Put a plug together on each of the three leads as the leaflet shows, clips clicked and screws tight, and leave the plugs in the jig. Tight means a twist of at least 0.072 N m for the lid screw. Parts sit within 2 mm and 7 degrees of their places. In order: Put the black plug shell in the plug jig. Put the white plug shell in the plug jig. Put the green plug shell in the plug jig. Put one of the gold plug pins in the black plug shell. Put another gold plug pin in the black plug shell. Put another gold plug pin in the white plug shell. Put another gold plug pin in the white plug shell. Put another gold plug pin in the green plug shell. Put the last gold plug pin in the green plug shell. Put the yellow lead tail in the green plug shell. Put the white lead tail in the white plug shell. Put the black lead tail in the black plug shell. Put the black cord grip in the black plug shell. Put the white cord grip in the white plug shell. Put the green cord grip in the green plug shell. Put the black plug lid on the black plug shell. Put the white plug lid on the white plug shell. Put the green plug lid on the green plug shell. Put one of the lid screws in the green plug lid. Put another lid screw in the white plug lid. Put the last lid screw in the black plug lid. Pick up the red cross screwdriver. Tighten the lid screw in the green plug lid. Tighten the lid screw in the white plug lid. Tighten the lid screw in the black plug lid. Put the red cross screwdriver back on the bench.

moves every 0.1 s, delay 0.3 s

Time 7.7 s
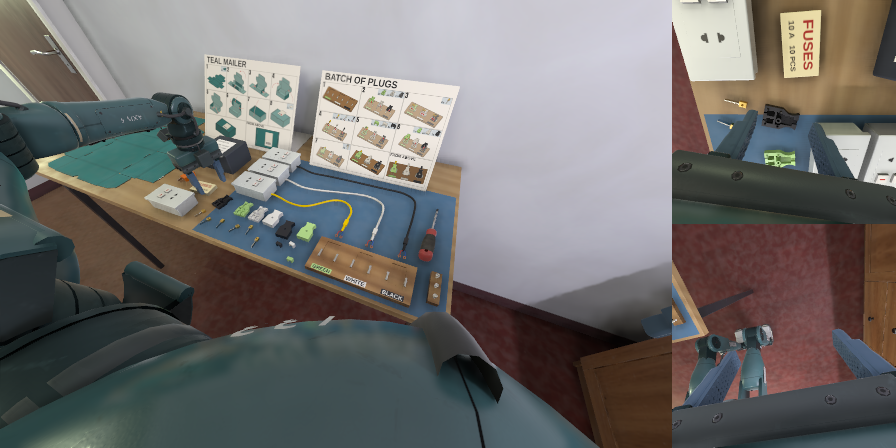C549 R609572266500600500591500460110e623510192 L410606384500600500560500580062e392534313 E523549

L505515495
L504512496
L502510498
L501508499
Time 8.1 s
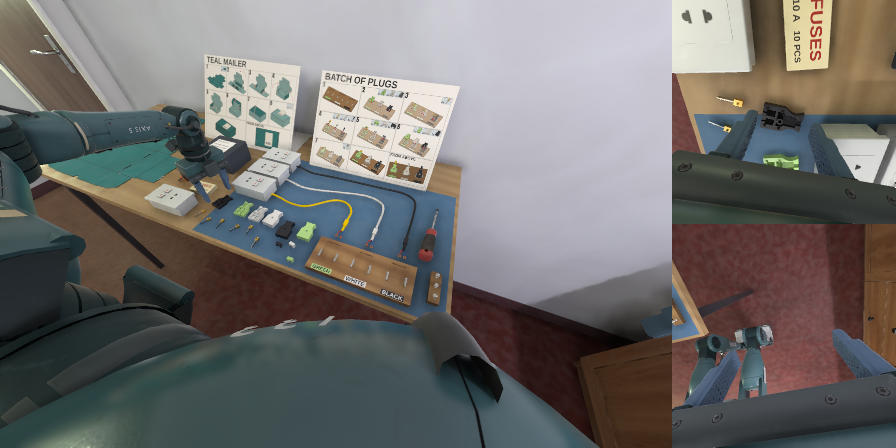C549 R609572266500600500591500460110e623510192 L412613382500600500560500580062e392535313 E523549

L500507500
L501505500
L501503500
L500501500
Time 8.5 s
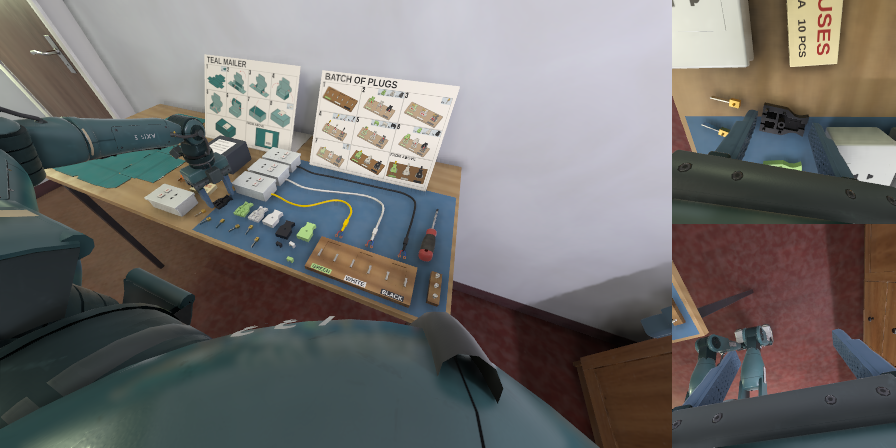C549 R609572266500600500591500460110e623510192 L413617381500600500560500580062e392537313 E523549

hold
hold
L500500500501500500460
L500500500501499500460
L500500500500499500460
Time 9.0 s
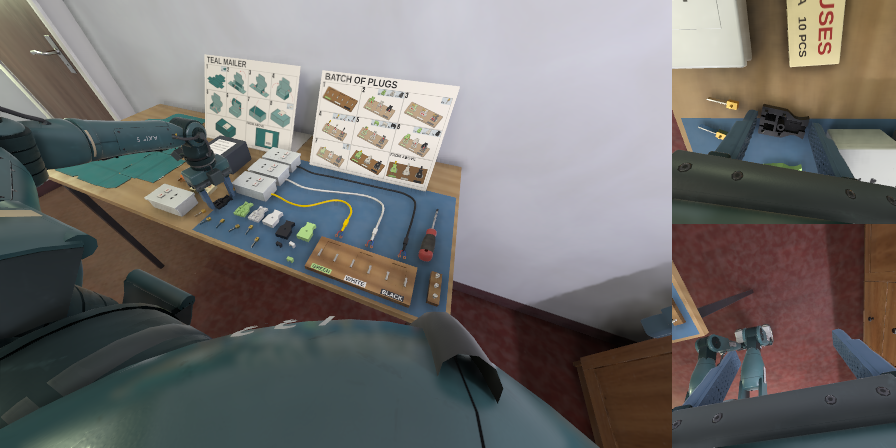C549 R609572266500600500591500460110e623510192 L413618381500600500560500580062e393537314 E523549

L500500500500500500490
L500499500500500500490
L500493500500500500490
L501485499
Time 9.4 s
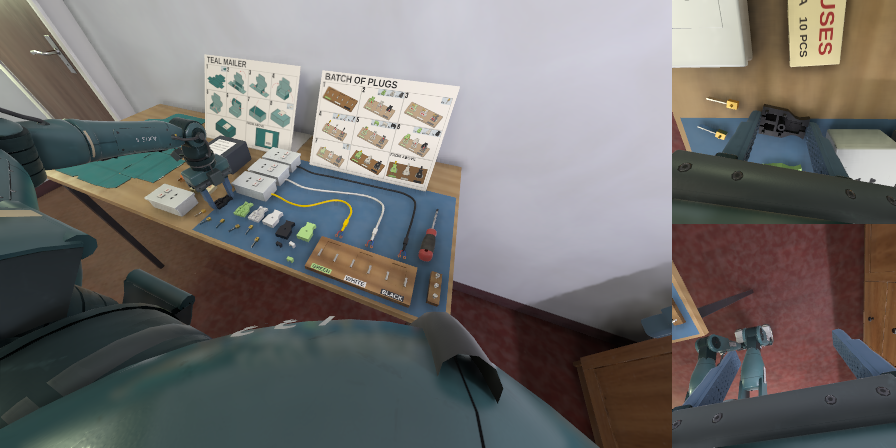C549 R609572266500600500591500460110e623510192 L413618381500600501559500581054e392537313 E523549

L507478496
L516475492
L530482486500498500500
L541492479499497500500
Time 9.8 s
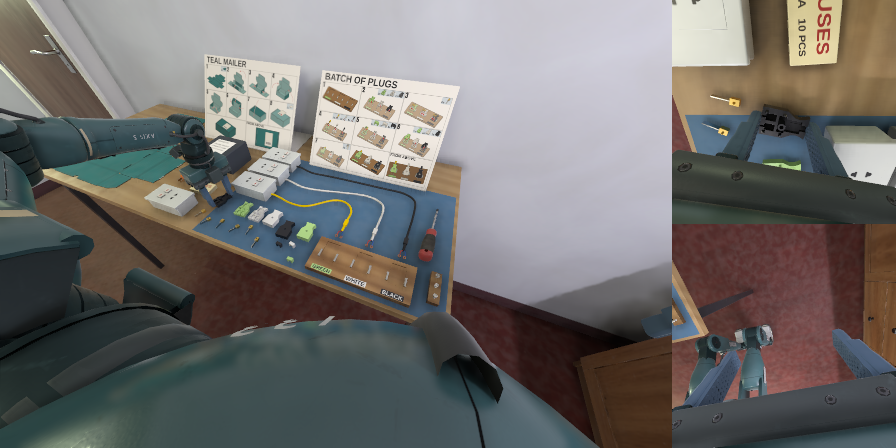C549 R609572266500600500591500460110e623510192 L414615381500600501559500581053e392536312 E523549

L547498476499498500500
L548499475500498499500e505496505
L549500474500497499500e507495508
L549500475e511494511
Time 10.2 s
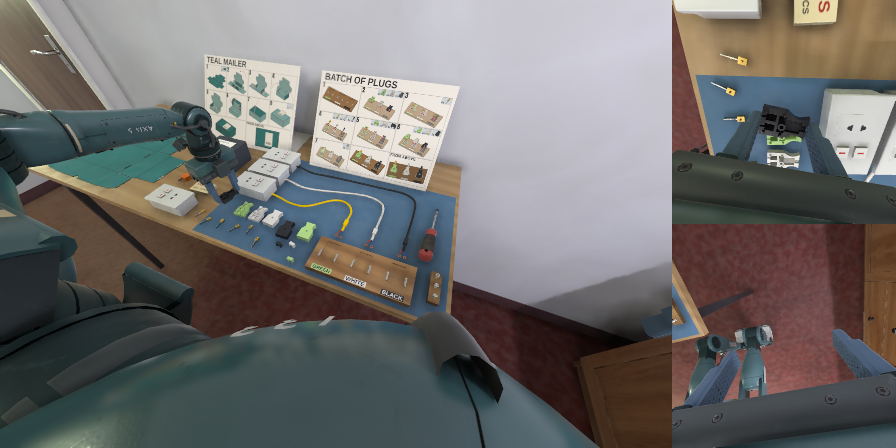C549 R609572266500600500591500460110e623510192 L425608375499600501557500582053e390535310 E523549

L548501476499498500500e515496515
L548500475500497500500e517496516
L548500475500497499500
L548500475500498499500
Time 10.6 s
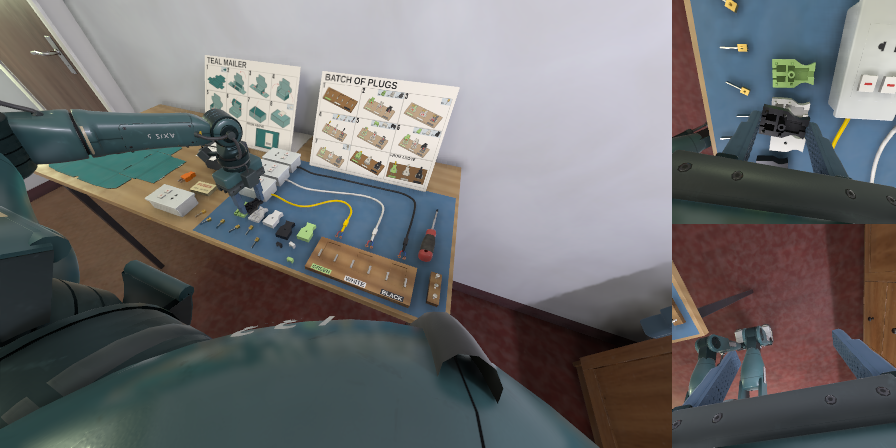C549 R610573266500600500591500460110e623510193 L445608364500600501555500584053e393533313 E523549

L548500475499498500500
L548500475499497500500
L549500475500497499500
L548500475500498499500e535494519
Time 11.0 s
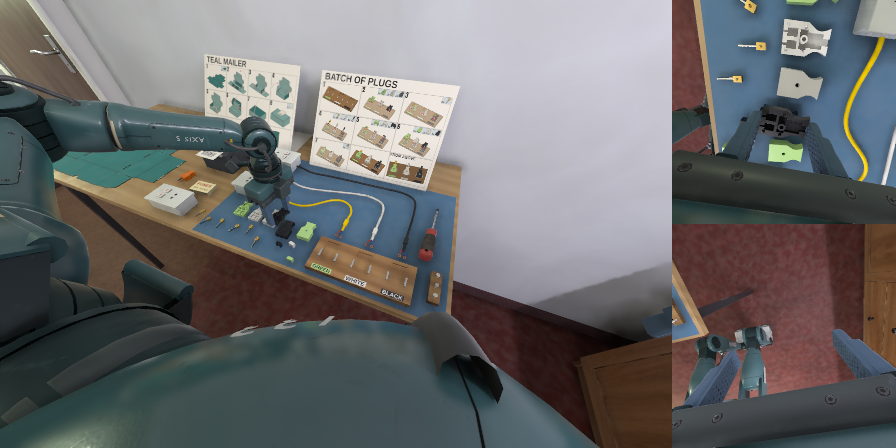C549 R610572266500600500591500460110e623510192 L466608353500600501551500586053e401531321 E523549

L547500475500498499500
L547500476500497500500
L548500475500497500500
L548500475500498499500
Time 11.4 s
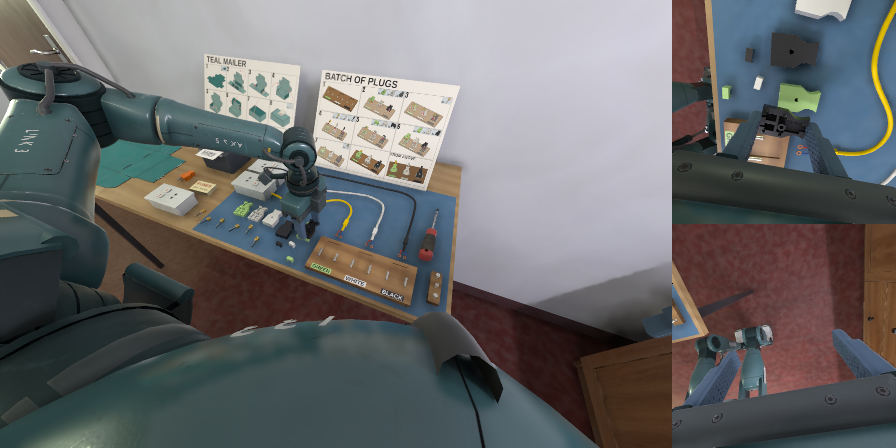C549 R609572266500600499591500460110e623510192 L486608342500600500548500588053e416529329 E523549

L548500475500498499500e549498508
L548500476500497500500
L547499476500497500500
L546500476499498499500
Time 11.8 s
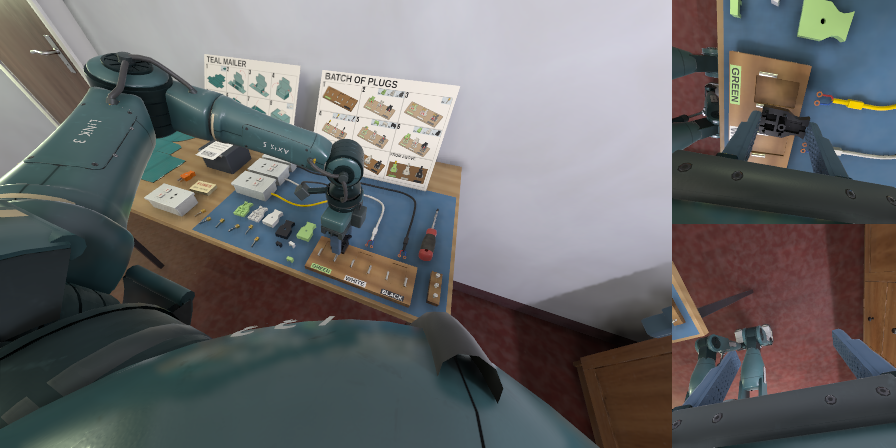C549 R609572266500600499591500460110e623510192 L506608331500600501545500589053e435529336 E523549

L540502479500498499500
L532505483
L519509490
L508512496
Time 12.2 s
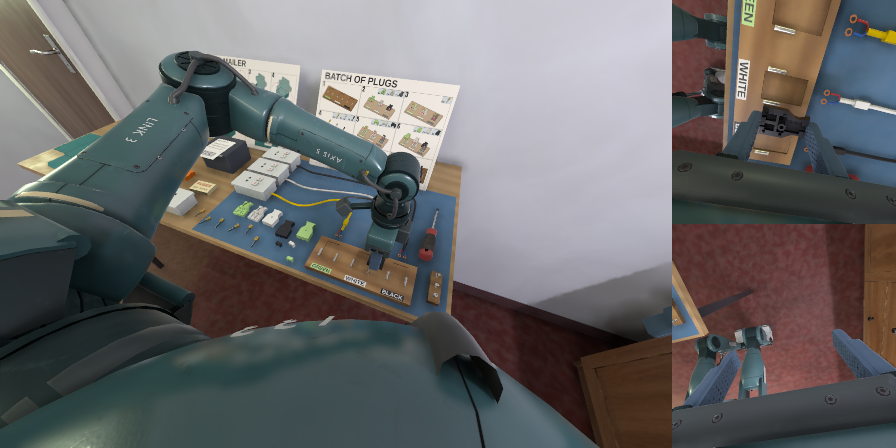C549 R609572266500600499591500460110e623509192 L526608320500600500541500591053e456529336 E523549

L501509499
hold
hold
hold
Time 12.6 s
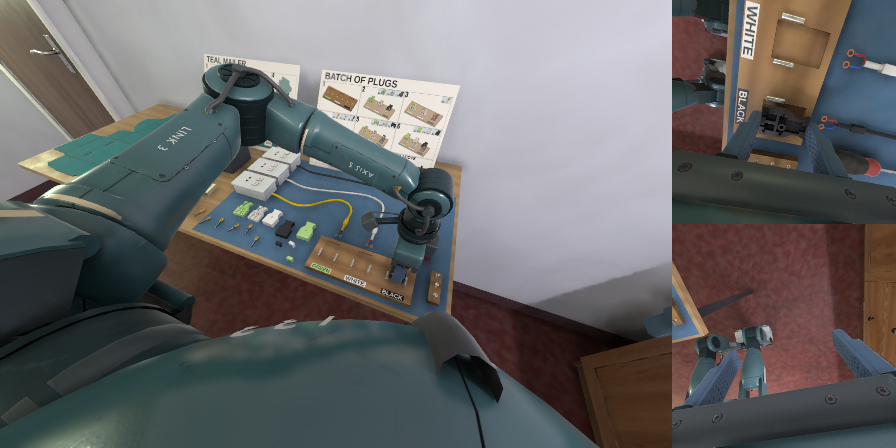C549 R609572266500600500591500460110e623509192 L535611315500600501540500592053e467532335 E523549

hold
hold
L499500501
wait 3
L501502499500500501500
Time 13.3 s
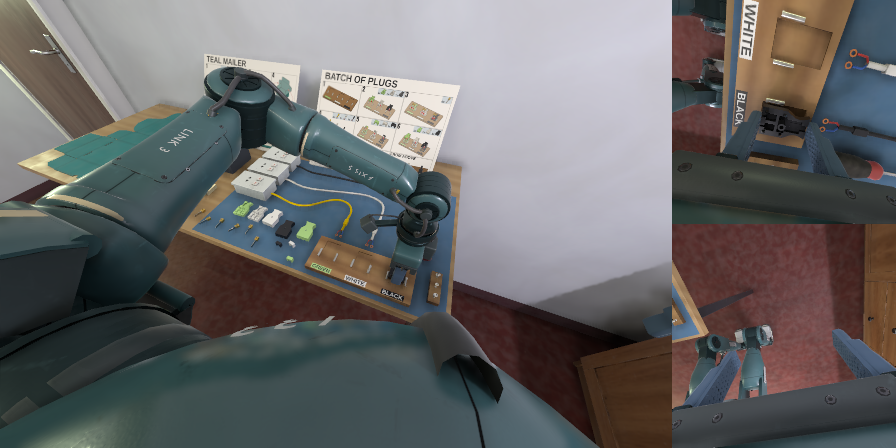C549 R609572266500600500591500460110e623509192 L535612315500600501540499592053e467533335 E523549

L501504498
L500506498500500501500
L500506499
L500506499
L500506500
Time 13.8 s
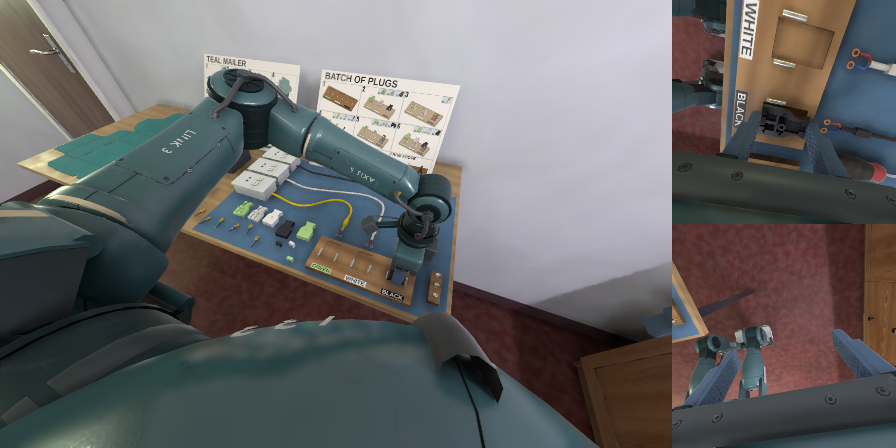C549 R609572266500600500591500460110e623509192 L535613315499600501540500592053e467533335 E523549

L500506500
L500508500
L500510500
L500512500
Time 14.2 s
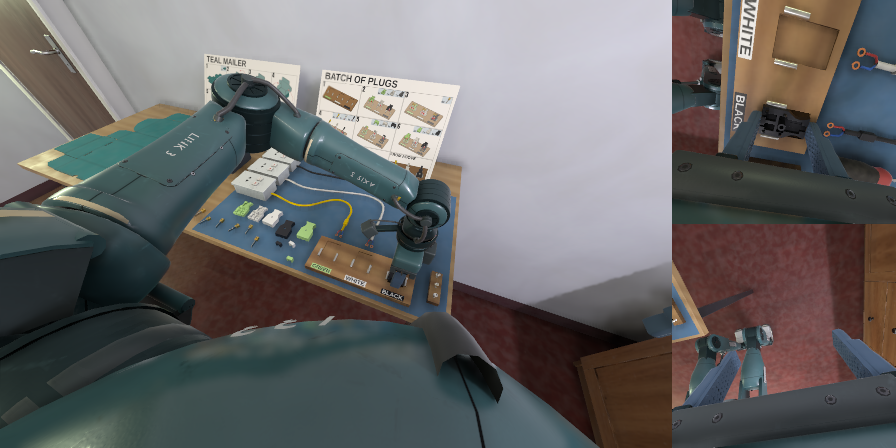C549 R610572266500600500591500460110e623510193 L535615315499600501540500592053e468535335 E523549

hold
hold
L499507500
L499504500
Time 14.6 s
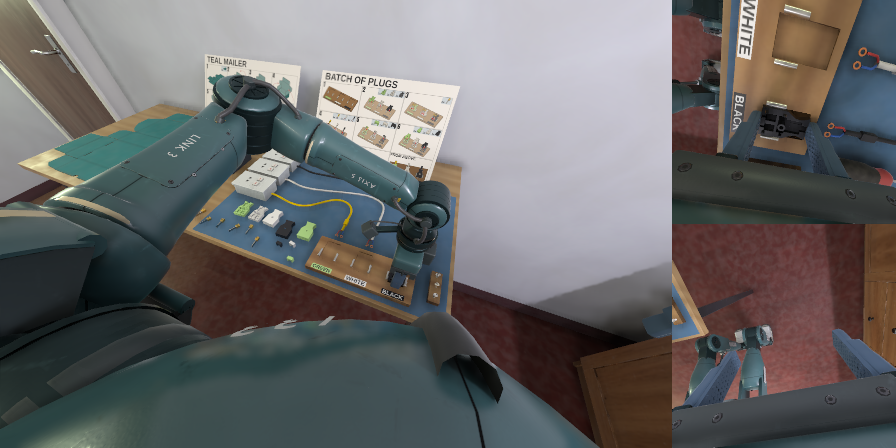C548 R610572266500600500591500460110e623510193 L536616315499600501540500592053e469535335 E523549

L500500500
L500498500
L500497500
hold
hold
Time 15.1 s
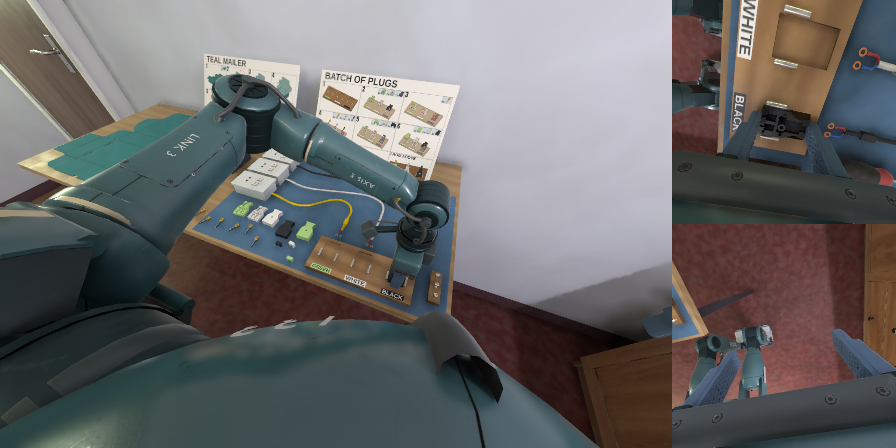C549 R609572266500600500591500460110e623510192 L535616315499600501540500592053e468535335 E523549

L500497500500500501510
L500497500500500501507
hold
hold
L499497500
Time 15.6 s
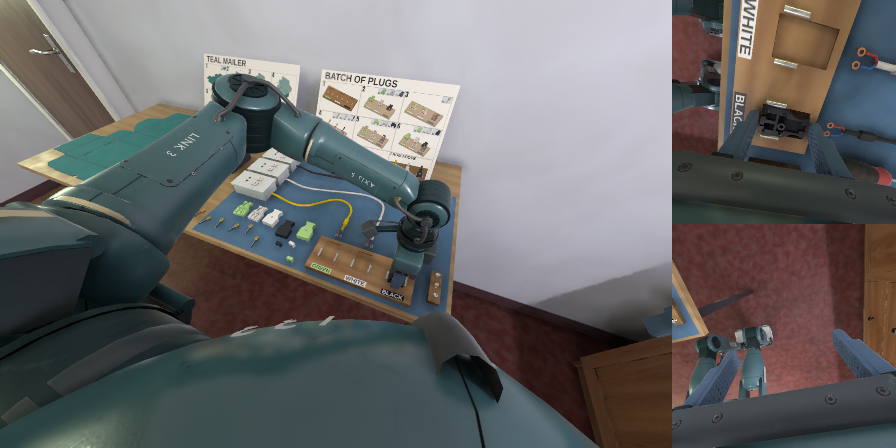C549 R609572266500600500591500460110e623509192 L535615315498600501540499592062e468535335 E523549

L499490500
L494486504
L482487510
L470491517e467488505
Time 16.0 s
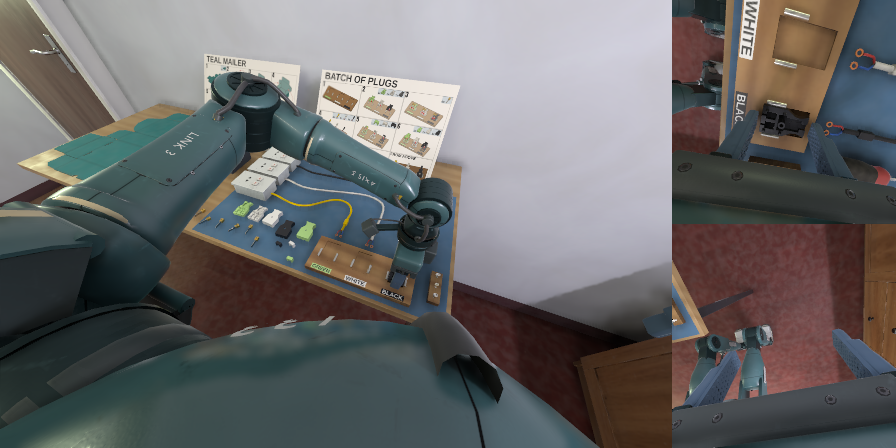C549 R609572266500600500591500460110e623509192 L535614315498600501540500592060e468534335 E523549

L460496522
L454499525
L452500527
L453501527
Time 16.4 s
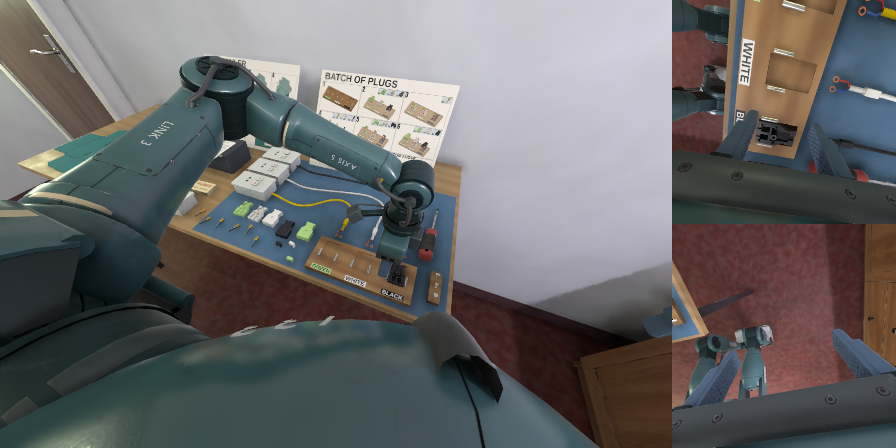C549 R609572266500600500591500460110e623510192 L526609320498600501540500592060e460530336 E523549

L453501526500500500500
L452500526
L452500526e456499487
L452500527e457497484
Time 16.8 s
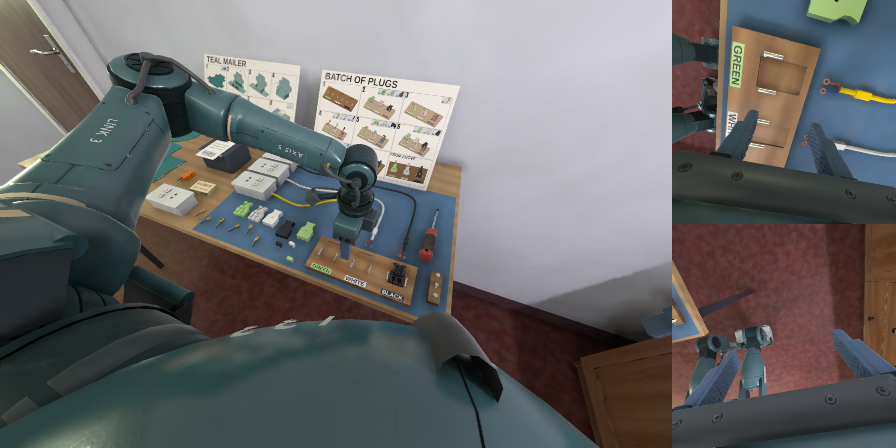C549 R609572266500600500591500460110e623510192 L506609331499600501540500592060e439529336 E523549

L452500527500501500500
L453500526
L452500526
L452500526
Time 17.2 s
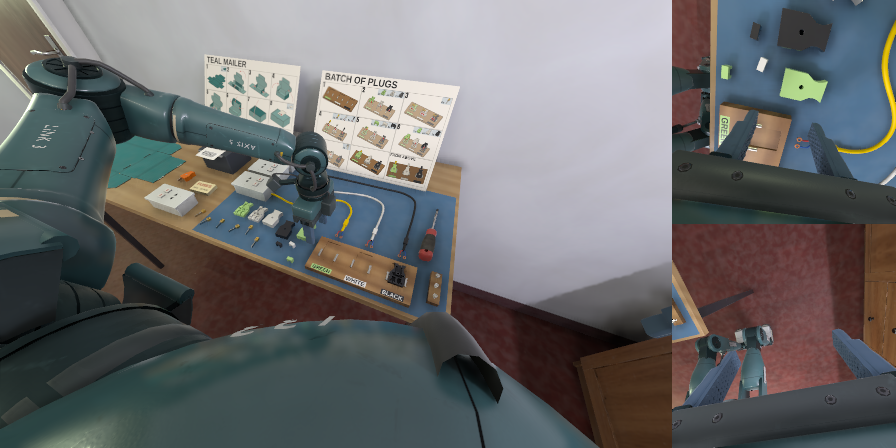C549 R609572266500600500591500460110e623509192 L486609343499600501540500592060e419529331 E523549

L452500527e475502482
L453500527e478502483
L454500525e481503484
L456501523e486502487
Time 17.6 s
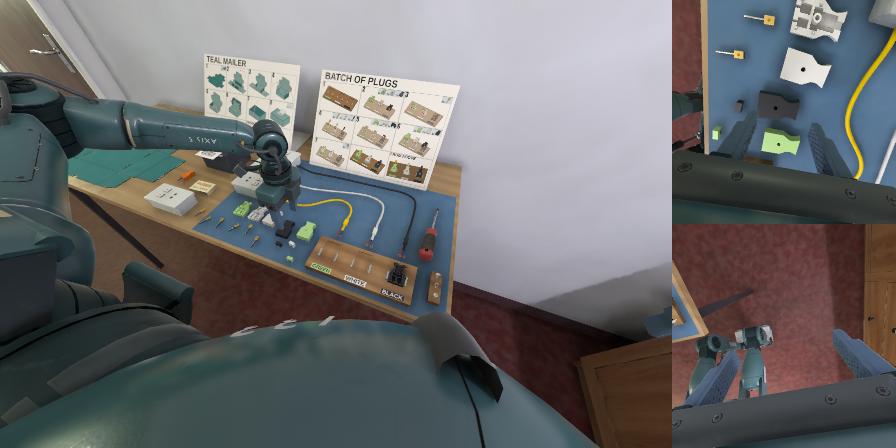C549 R609572266500600500591500460110e623510192 L466609354499600500541500591060e403531322 E523549

L462500521
L472501516
L483504510
L490504505
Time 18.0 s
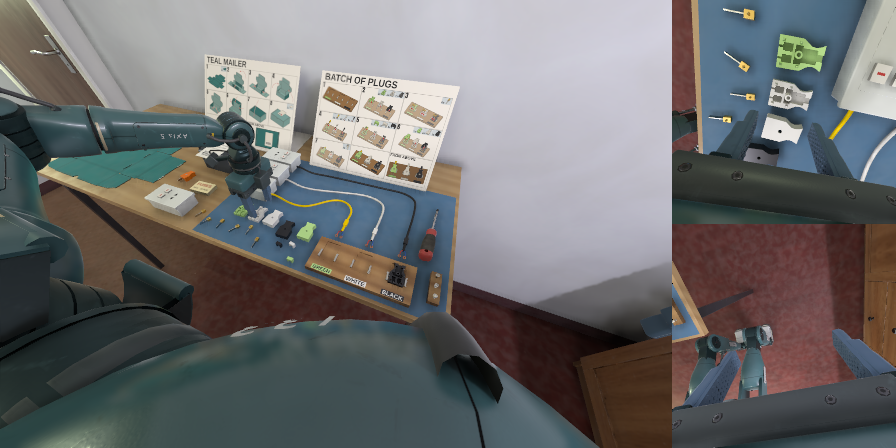C549 R609572266500600500591500460110e623509192 L447609365499600500541500591060e395532316 E523549

L496502502
hold
hold
hold
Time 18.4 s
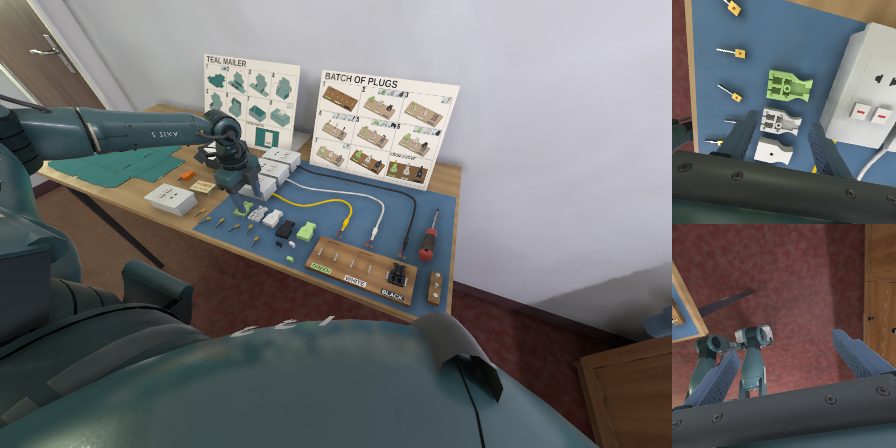C549 R609572266500600500591500460110e623510192 L440610369499600500541500591060e393533314 E523549

hold
L501500500
hold
L501500499
hold
L500500500
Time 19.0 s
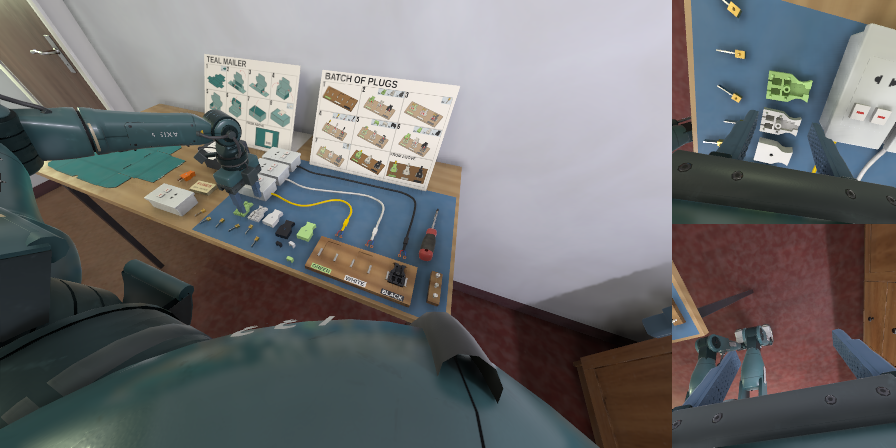C549 R609572266500600500591500460110e623510192 L440610369499600500541500591060e393533314 E523549

hold
L502502499
L505506498
L506509497
L506510496
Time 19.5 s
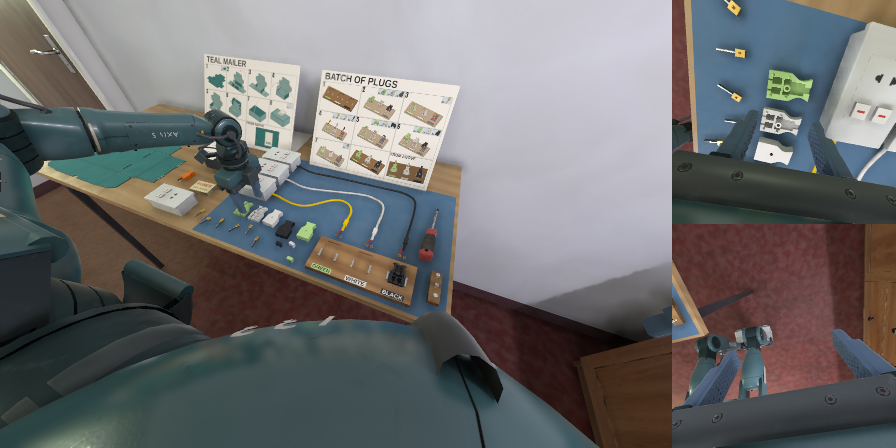C549 R609572266500600500591500460110e623510192 L440610369499600500541500591060e393533314 E523549

L506509497
L504508498
L502508499500501500500
L501507499
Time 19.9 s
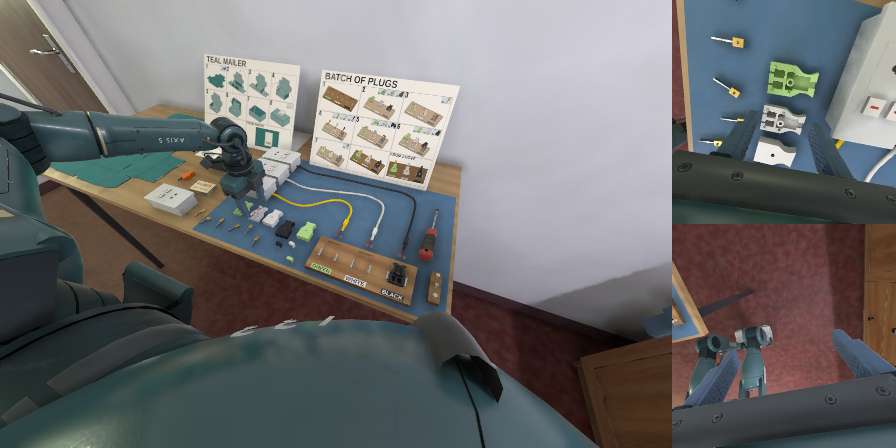C549 R609572266500600500591500460110e623510192 L443614367499600500541500591060e394534315 E523549

L501506500
L500505500
L500503500
hold
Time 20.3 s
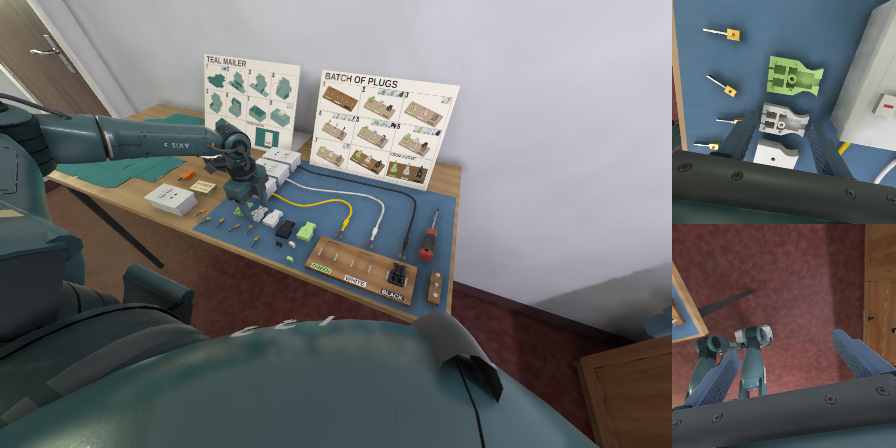C549 R609572266500600500591500460110e623510192 L444617367499600500542500591060e395534316 E523549

hold
L500500500500500500460
L500500500500500500460
L500500500500500500460
L500500500500500500490
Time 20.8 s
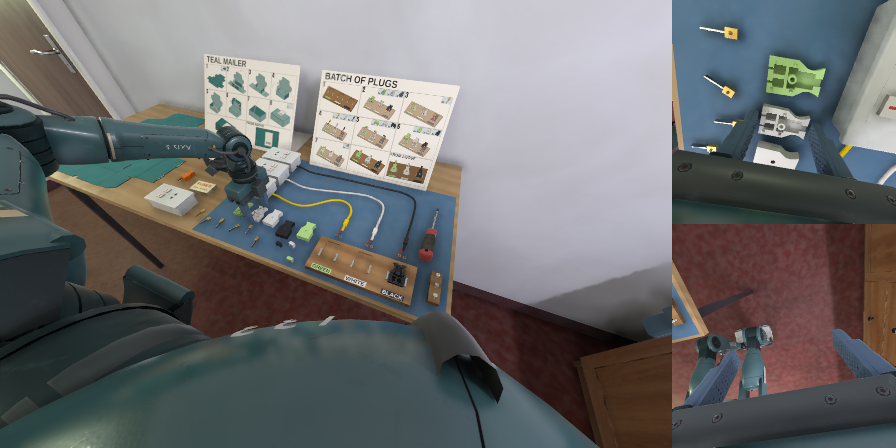C549 R609572266500600500591500460110e623510192 L444618367499600500542500591060e396535317 E523549

L500499500500500500490
L500493500500500500490
L501485500
L508477495
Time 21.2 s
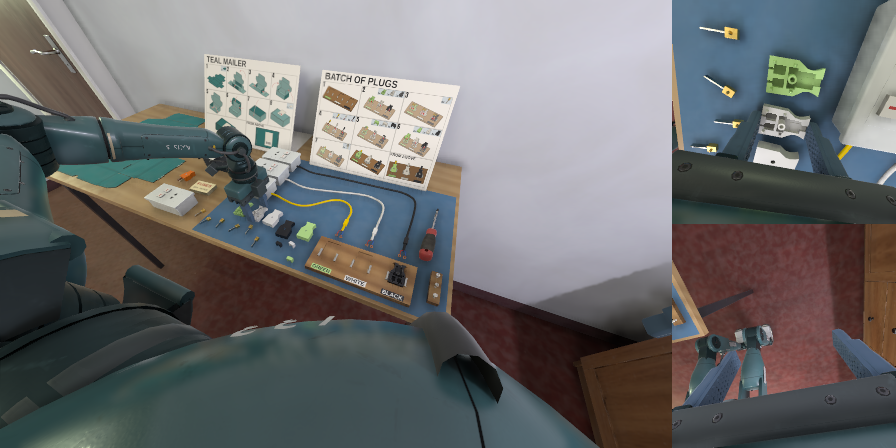C549 R609572266500600500591500460110e623510192 L444618367499600500542500591053e396535317 E523549

L518474490
L531482482
L542493476500499500500e514492512
L547499472
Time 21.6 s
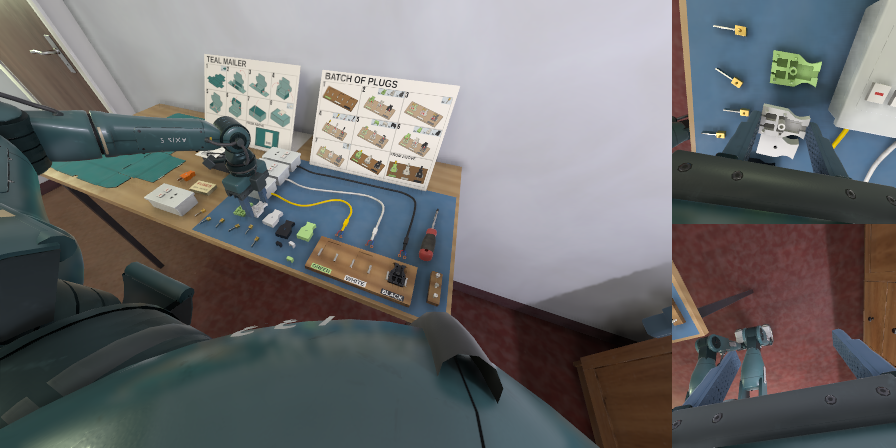C549 R609572266500600500591500460110e623510192 L446611366499600501542500591053e395534316 E523549

L548500472
L548501471
L548500472
L548500472
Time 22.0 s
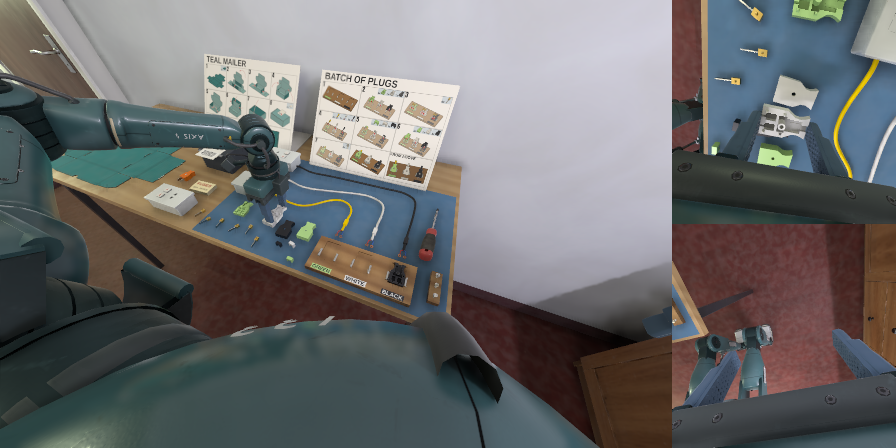C549 R609572266500600499591500460110e623509192 L463608355499600501541500591053e399530320 E523549

L549500471e539494520
L548500472
L548499472
L547500472499499499500
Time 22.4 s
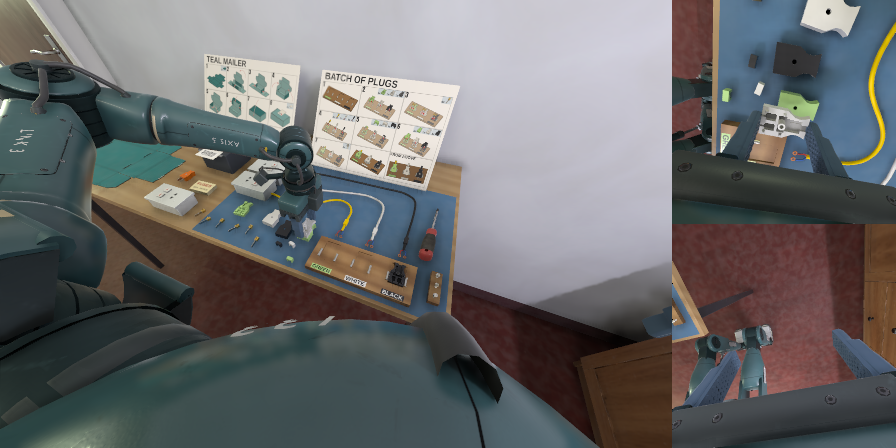C549 R609572266500600500591500460110e623509192 L484608343499600501541500591053e412530328 E523549

L546500472
L541502476
L533505480500500500500e538500504
L520509489e524502502
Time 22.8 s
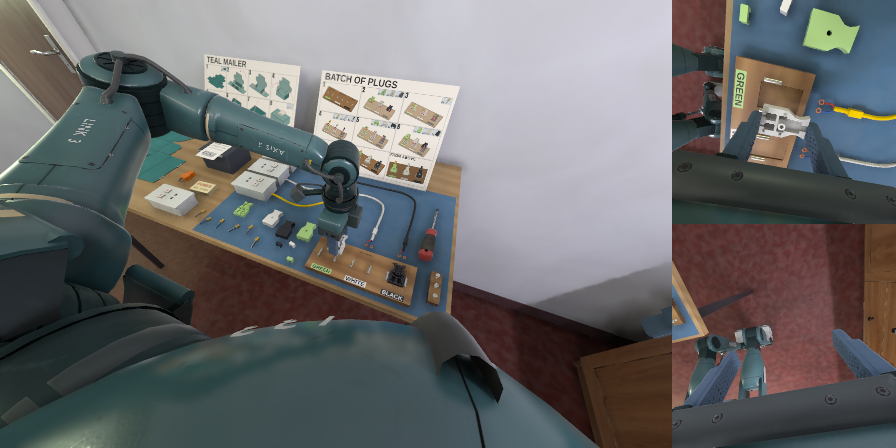C549 R609572266500600499591500460110e623510192 L504608330499600500540500592053e431529335 E523549

L508512495
L502509499
hold
hold
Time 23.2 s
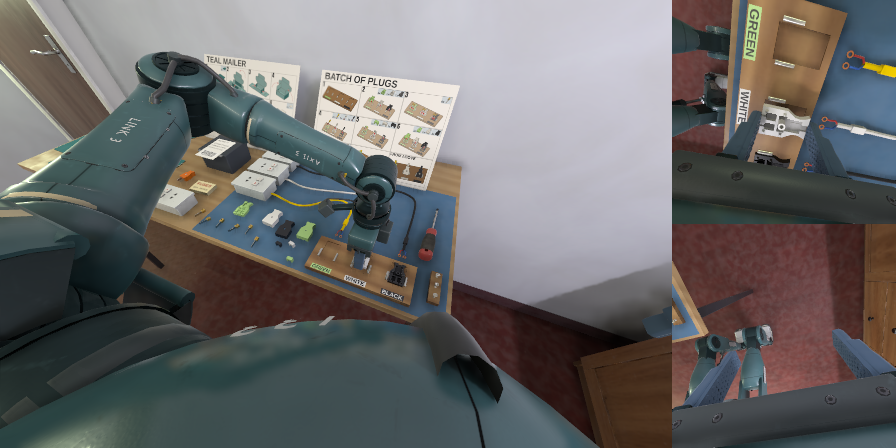C549 R609572266500600500591500460110e622510192 L516611323499600500540500592053e446529337 E523549

hold
hold
hold
L499500500
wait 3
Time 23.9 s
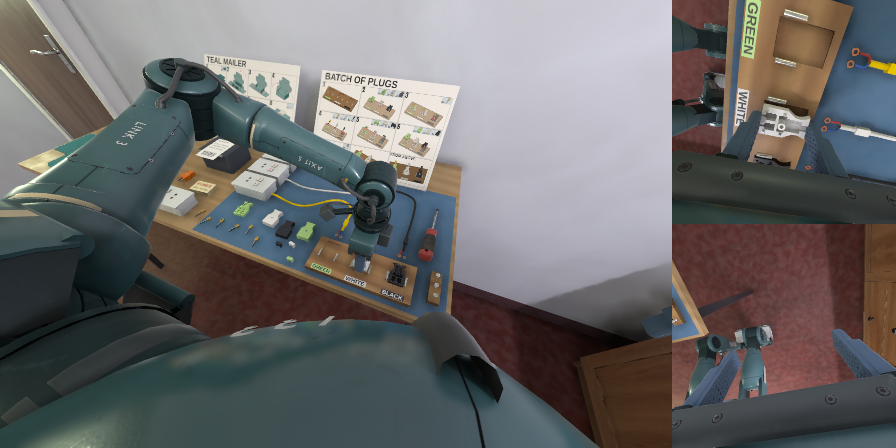C549 R609572266500600500591500460110e623510192 L516612323499600500540500592053e447531337 E523549

L500502500
L500505500
L500507500501500501500
L500506500
L500506499500500500500
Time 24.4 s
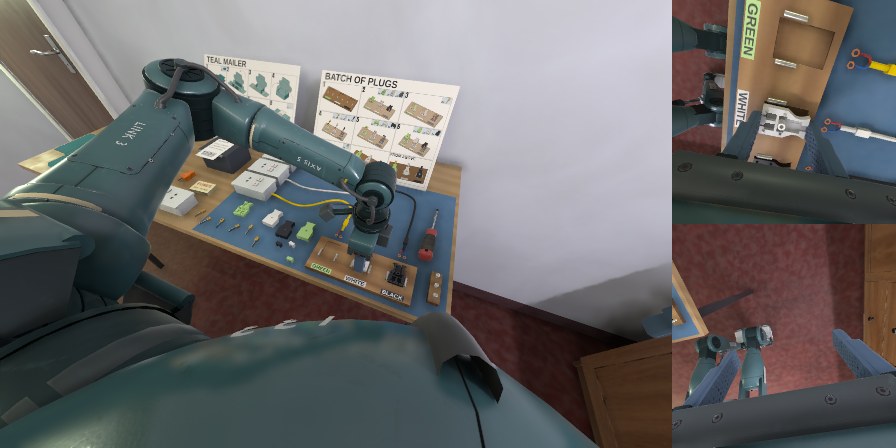C549 R609572266500600500591500460110e623510192 L516613323499600500540500592053e447531337 E523549

L500506500
L500506500
L500508500
L500510500
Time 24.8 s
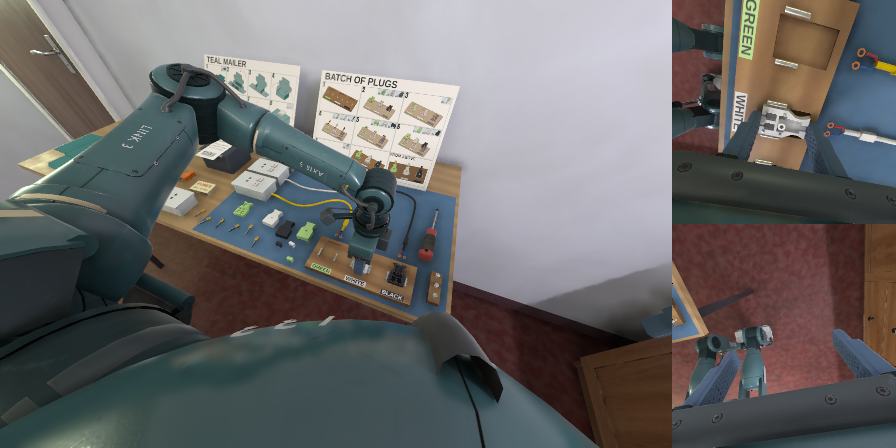C549 R609572266500600500591500460110e623510193 L516615323498600501540500592053e448532337 E523549

L500512500
hold
L499510500
L499507500
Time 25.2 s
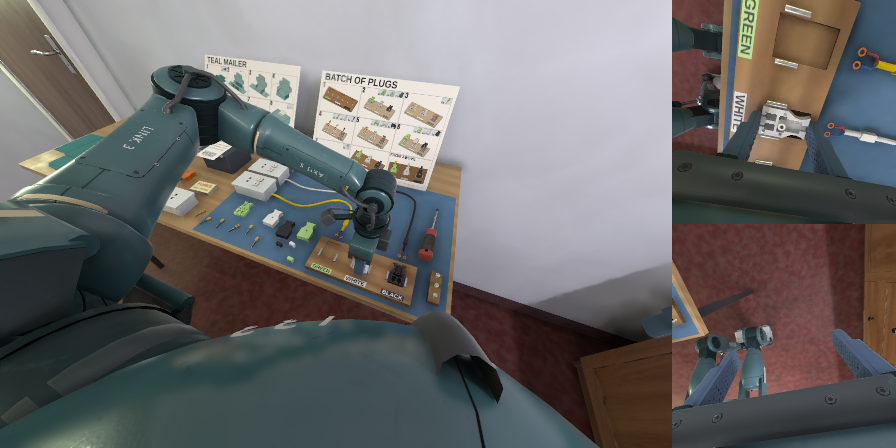C549 R610572266500600500591500460110e623510193 L516616323499600501540499592054e449533337 E523549

L499504500
L499500500
L500498500
L500497500
hold
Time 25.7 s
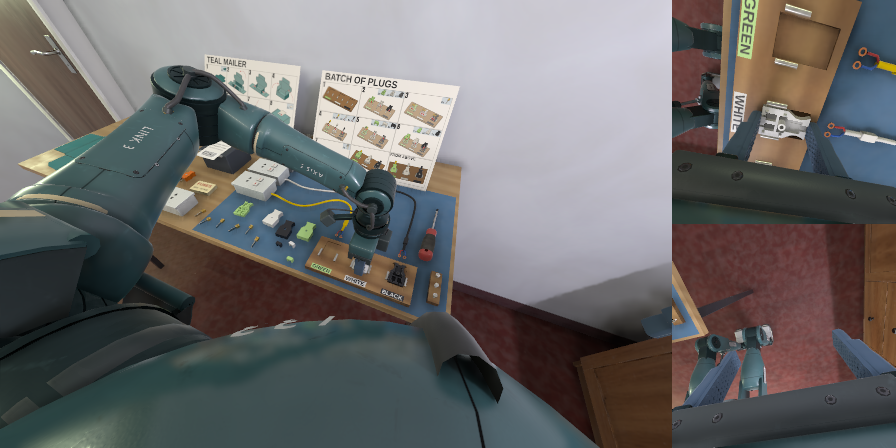C549 R609572266500600500591500460110e623510193 L516616323499600501540499592053e448533337 E523549

hold
L500497500500500500510
L499497500500500500507
L499498500
hold
